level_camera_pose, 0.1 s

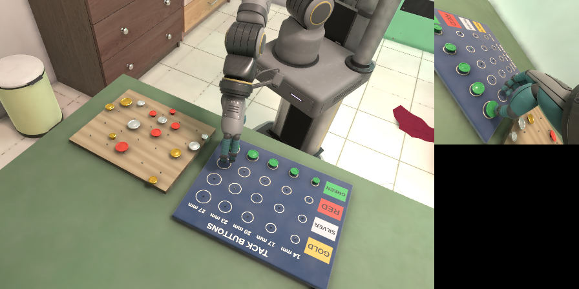R 65 517 436, -1 100 -3, -21 -3 -98, 32, tips 12 16 104, 20 61 106, 5 61 105. Base. Camera 553, 6 75 65, 100 -7 0
R516629359499600497479497402032t500500500i500500500m500500500 B500500500

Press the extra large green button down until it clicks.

R516633359499600497479497402032t501500500i500499500
